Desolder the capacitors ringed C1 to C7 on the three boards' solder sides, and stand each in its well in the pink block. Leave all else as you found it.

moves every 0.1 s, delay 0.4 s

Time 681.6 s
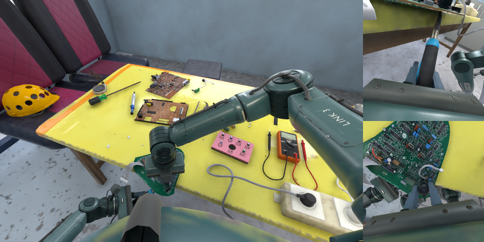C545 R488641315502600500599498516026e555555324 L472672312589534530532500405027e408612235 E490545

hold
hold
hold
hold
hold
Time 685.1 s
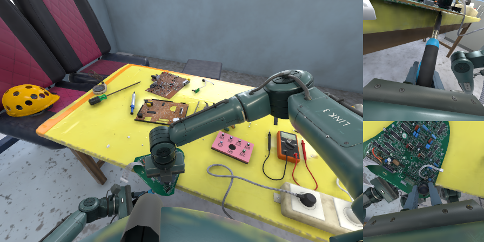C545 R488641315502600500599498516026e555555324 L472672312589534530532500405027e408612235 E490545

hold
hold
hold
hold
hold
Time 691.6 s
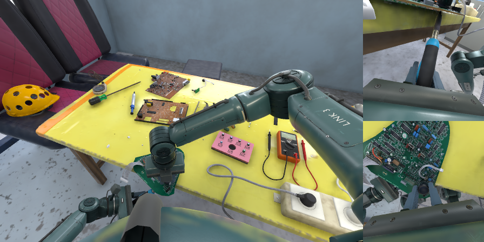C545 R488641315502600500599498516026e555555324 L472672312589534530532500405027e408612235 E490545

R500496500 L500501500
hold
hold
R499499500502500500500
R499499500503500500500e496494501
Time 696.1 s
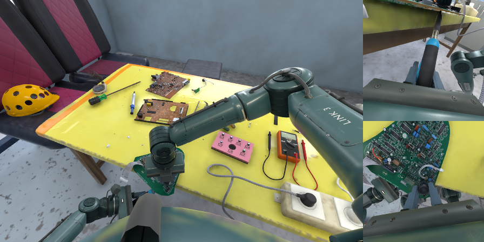C545 R488641315501600500599499515026e555554324 L472671312589534530532500405027e408612234 E490545

hold
hold
hold
hold
hold
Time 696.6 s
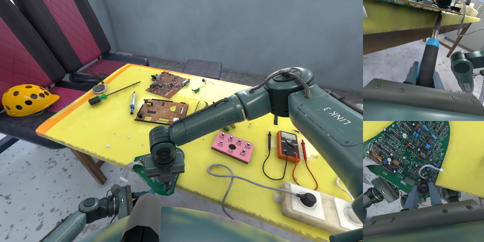C545 R488641315501600500599499515026e555554324 L472671312589534531533500405027e408612234 E490545

hold
hold
hold
hold
hold
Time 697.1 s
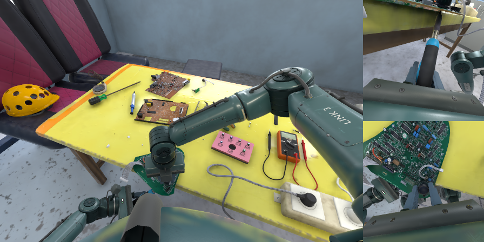C545 R488641315501600500599499515026e555554324 L472671312589534531533500405027e408612234 E490545

hold
hold
hold
hold
hold
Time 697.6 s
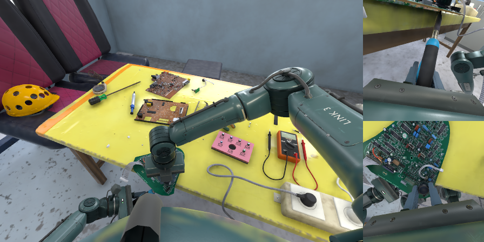C545 R488641315501600500599499515026e555554324 L472671312589534531532500405027e408612234 E490545

hold
hold
hold
hold
hold
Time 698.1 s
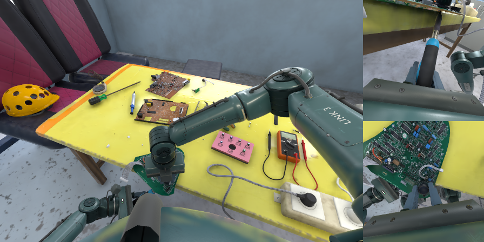C545 R488641315501600500599499515026e555554324 L472671312589534531532500405027e408612234 E490545

hold
hold
hold
hold
hold
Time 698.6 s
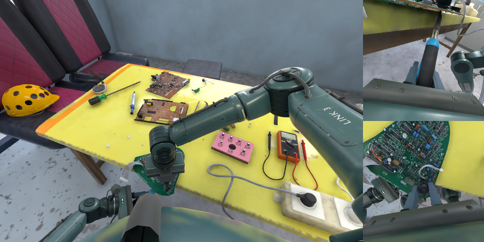C545 R488641315501600500599499515026e555554324 L472671312589534531532500405027e408612234 E490545

hold
hold
hold
hold
hold
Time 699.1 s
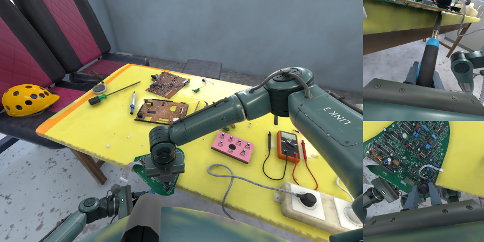C545 R488641315501600500599499515026e555554324 L472671312589534531532500405027e408612234 E490545

hold
hold
hold
hold
hold
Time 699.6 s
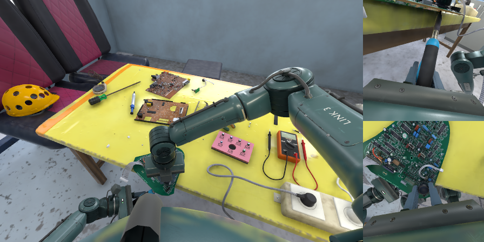C545 R488641315501600500599499515026e555554324 L472671312589534531532500405027e408612234 E490545

hold
hold
hold
hold
hold
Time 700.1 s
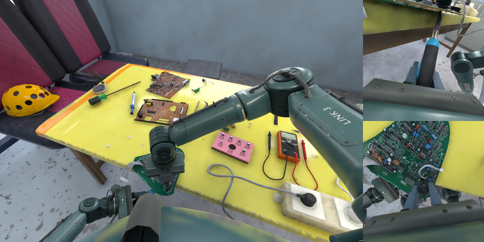C545 R488641315501600500599499515026e555554324 L472671312589534531532500405027e408612234 E490545

hold
hold
hold
hold
hold
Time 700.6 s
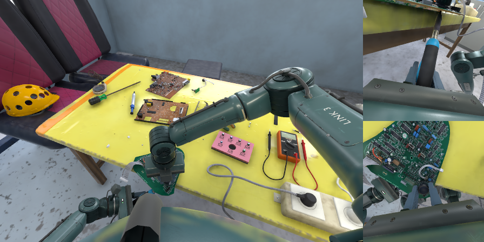C545 R488641315501600500599499515026e555554324 L472671312589534531532500405027e408612234 E490545

hold
hold
hold
hold
hold
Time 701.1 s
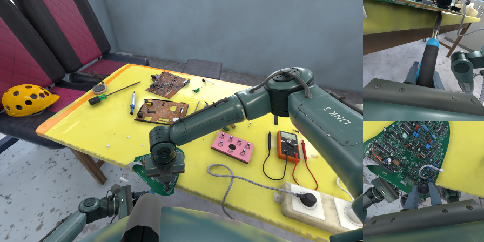C545 R488641315501600500599499515026e555554324 L472671312589534531532500405027e408612234 E490545

hold
hold
hold
hold
hold
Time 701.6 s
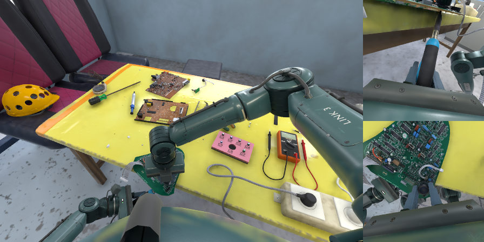C545 R488641315501600500599499515026e555554324 L472671312589534531532500405027e408612234 E490545

hold
hold
hold
hold
hold
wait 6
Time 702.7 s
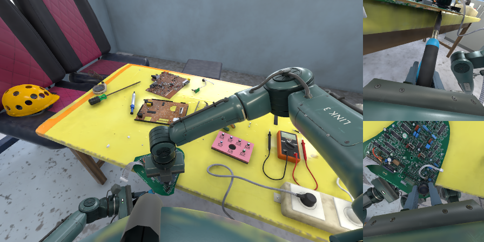C545 R488641315501600500599499515026e555554324 L472671312589534531532500405027e408612234 E490545

hold
hold
hold
hold
hold
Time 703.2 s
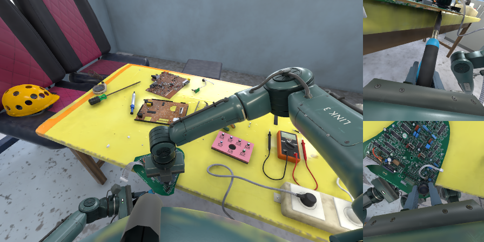C545 R488641315501600500599499515026e555554324 L472671312589534531532500405027e408612234 E490545

hold
hold
hold
hold
hold
